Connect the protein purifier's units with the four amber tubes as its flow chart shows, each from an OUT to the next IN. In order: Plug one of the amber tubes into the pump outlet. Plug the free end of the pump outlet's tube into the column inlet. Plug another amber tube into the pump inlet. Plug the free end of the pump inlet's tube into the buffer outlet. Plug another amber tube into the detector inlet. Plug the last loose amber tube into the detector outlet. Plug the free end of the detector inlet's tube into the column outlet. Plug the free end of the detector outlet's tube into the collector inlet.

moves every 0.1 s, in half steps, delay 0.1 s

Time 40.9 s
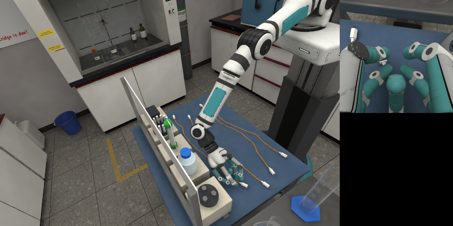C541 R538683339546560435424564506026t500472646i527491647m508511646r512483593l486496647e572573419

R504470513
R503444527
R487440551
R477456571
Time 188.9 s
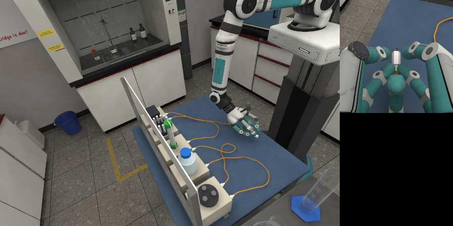C541 R574676396554560440424565497023t500472646i527491647m505508647r512483593l490498647e563540439

R474478517500536494500
R470480518500536494500
R469482521499534496500
R467486522499534498500
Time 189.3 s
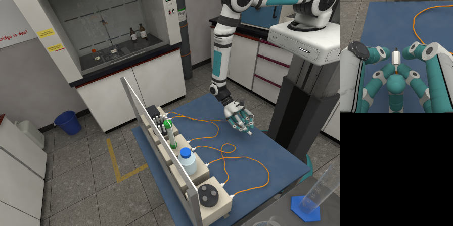C541 R567671399538558428429568517023t500472646i527491647m505508647r512483593l490498647e562536447

R465490522501536497500
R465492522501536497500
R463492521501536497500
R461494522501536497500
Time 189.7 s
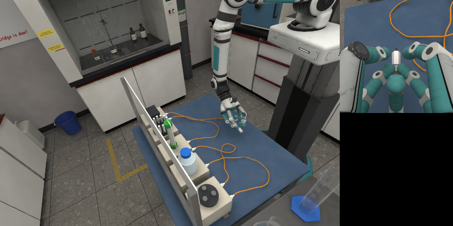C541 R558670403519558421437569535023t500472646i527491647m505508647r512483593l490498647e561533454

R459496522501536497500
R460498524501536497500
R457498523502536499500
R455500523502536499500
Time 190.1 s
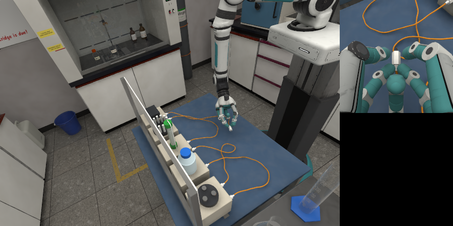C541 R548669407498558419451570552023t500472646i527491647m505508647r512483593l490498647e561531459

R453500524502536499500
R451498525504536501500
R449498523504534501500
R449498523503534501500
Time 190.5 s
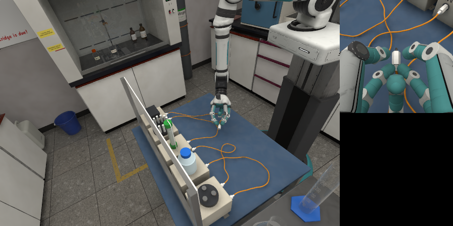C541 R537669412477560424467569564023t500472646i527491647m505508647r512483593l490498647e561530461

R448500526503536501500
R444498527505536503500
R443498525505536503500
R441500526503536503500
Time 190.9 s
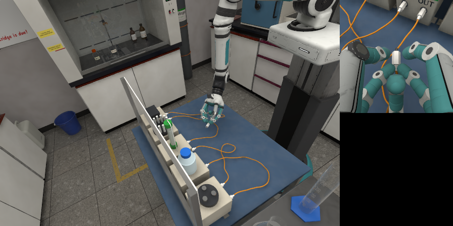C541 R524670418458562434484567573023t500472646i527491647m505508647r512483593l490498647e562530460

R439502525503536503500
R436502523503536503500
R435504522502536506500
R432510516500536506500
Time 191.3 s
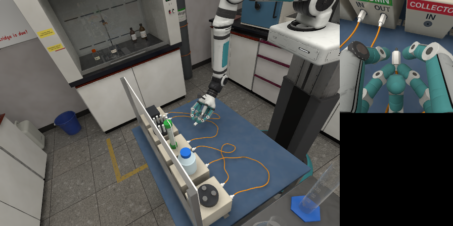C541 R510670423441562449503565576023t500472646i527491647m505508647r512483593l490498647e562530458

R432516510500534506500
R437520500500526506500
R448522494501516508500
R461520492501506508500
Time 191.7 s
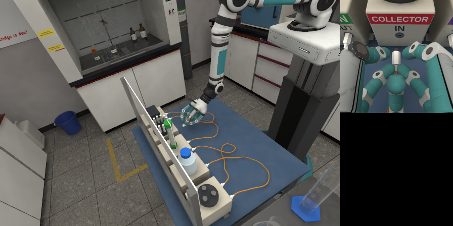C541 R495674425428559463516566573023t500472646i527491647m505508647r512483593l490498647e560537452

R476514491
R488506496499500503500
R498500501
hold
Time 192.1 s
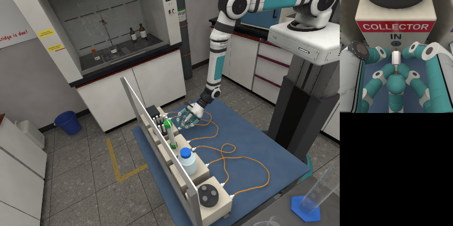C541 R490677423426557463515567573023t500472646i527491647m505508647r512483593l490498647e560542450

hold
hold
hold
R495500497502498499500
R487502494501498497500
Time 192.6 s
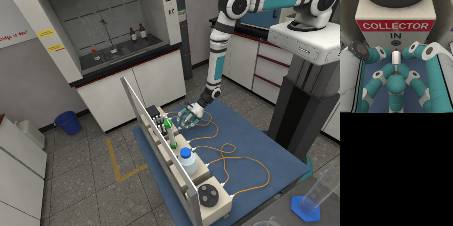C541 R490677423426557463515567573023t500472646i527491647m505508647r512483593l490498647e560543450

R487500494
R492498496
R495496497
R495496497
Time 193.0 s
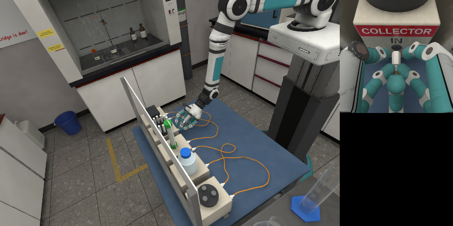C541 R487678422427558463515566573023t500472646i527491647m505508647r512483593l490498647e560543450

R493496498
R491496499
R491494497
R488494496
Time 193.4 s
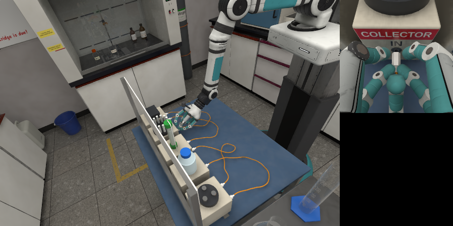C541 R486678421427558463515566573023t500472646i527491647m504509647r512483593l489499648e560543449

R486494496
R485492494
R483492493
R481492494501500502500
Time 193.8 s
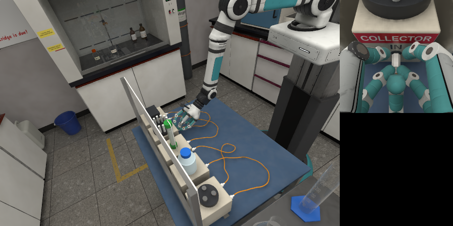C541 R485677421427558463516566574024t500472646i527491647m502511647r512483593l488500648e560543449

Rm499496498l505500498
hold
Rl505499498
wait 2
R496498499
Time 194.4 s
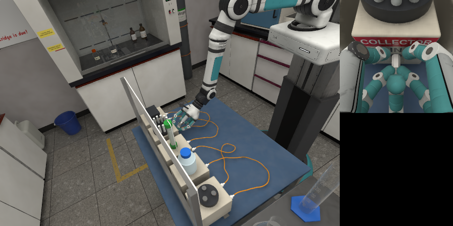C541 R484677420428559464516565574024t500472646i527491647m502512647r512483593l488501648e560543449

R501500502
R505502503
R508502504
R508502504m497497498l503501498
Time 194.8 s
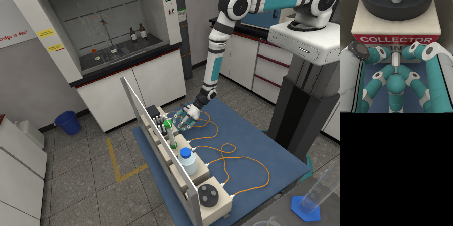C541 R485677421427558464515566574024t500472646i527491647m504510647r512483593l489499647e560543449

R508502506m497498498l502502499
R508500504m497499499
Rm498499499l501502499
hold
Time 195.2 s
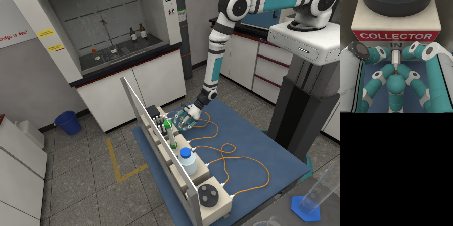C541 R485678421427558464515566574023t500472646i527491647m504509647r512483593l489498647e559544449

hold
Rm502502500l497499500
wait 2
Rm501502500l497499500
Rm502502500l498498500
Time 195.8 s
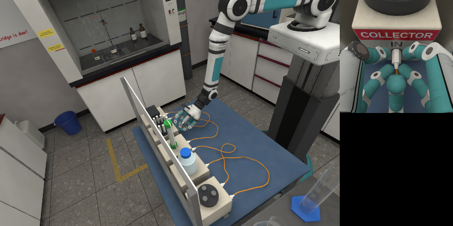C541 R486678421427558464515566574025t500472646i527491647m506511647r512483593l487497647e560544449

Rm502502500l498498500
Rm502502500l498498500
Rm502502500l498499500
Rm502502500l497499500
Rm502502500
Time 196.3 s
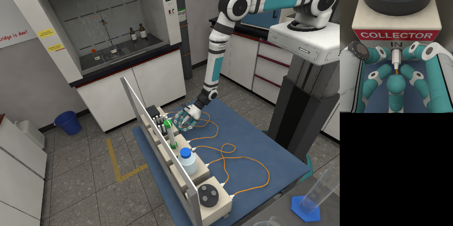C541 R486678421427558464515566574027t500472646i527491647m508513647r512483593l484495647e560544449

Rm502502500l497499500
Rm502502500
R503496503m502502500
R513482508
R523464513
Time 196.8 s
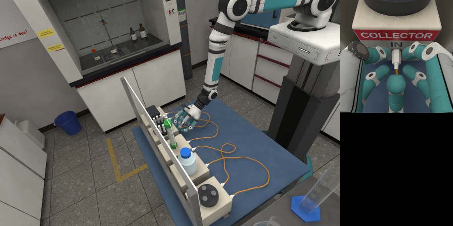C541 R486678421427558464515566574029t500472646i527491647m511516647r512483593l481494647e560544449

R535452518
R543448522
R546452525
R544456523
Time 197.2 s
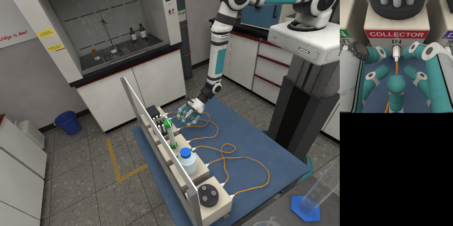C541 R493669424427558464515566574030t500472646i527491647m512517647r512483593l481494647e561533451

R538464519
R530472515
R518484511
hold
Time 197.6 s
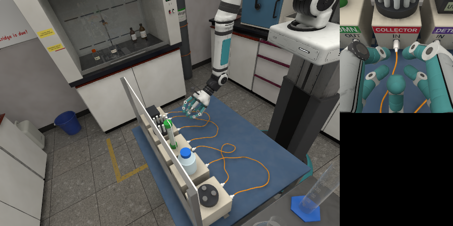C541 R501661429427558464515566574030t500472646i527491647m512517647r512483593l481494647e564524454

R503498501
hold
hold
hold
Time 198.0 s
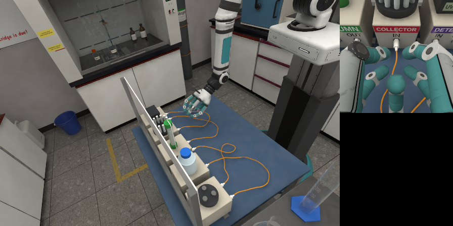C541 R501660429427558464515566574030t500472646i527491647m512517647r512483593l481494647e564524454

hold
hold
hold
hold
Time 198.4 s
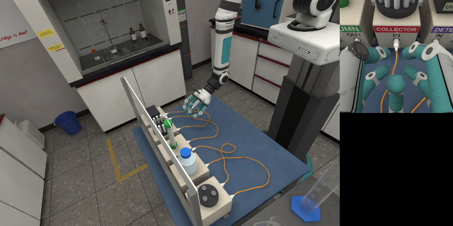C541 R501660429427558464515566574030t500472646i527491647m512517647r512483593l481494647e564524454

done
